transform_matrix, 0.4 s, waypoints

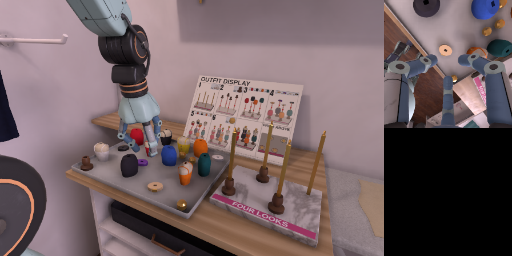R 343 -69 138, 20 -7 -98, 13 -99 10, 40, tips 0 -28 147, 24 14 146, -24 14 146. Base. Camera -143 -244 385, 93 11 -36, 13 -99 3
matrix: 0.970 0.132 0.203 0.343 0.149 -0.986 -0.070 -0.069 0.191 0.099 -0.977 0.138; gripper: 0.040; thumb: 0.000 -0.028 0.147; index: 0.024 0.014 0.146; middle: -0.024 0.014 0.146
base: 0.000 0.000 0.000

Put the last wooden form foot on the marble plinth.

matrix: 0.941 -0.330 0.070 0.380 -0.329 -0.944 -0.022 0.047 0.073 -0.002 -0.997 0.126
